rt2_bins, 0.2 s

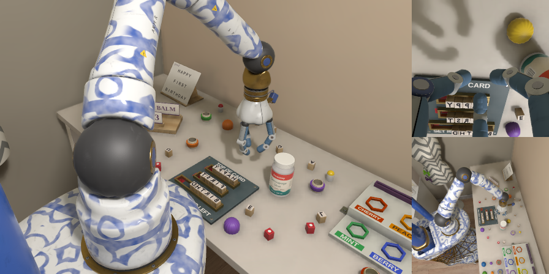R 503 -72 814, -3 -2 -100, -72 -69 4, 27, tips 0 -21 146, 19 11 146, -19 11 146. Base. Camera -235 -273 1361, 75 34 -56, 42 -91 0

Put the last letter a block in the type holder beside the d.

0 151 91 126 130 127 97 207 128 128 128 128 128 128 128 128 128 128 128 128
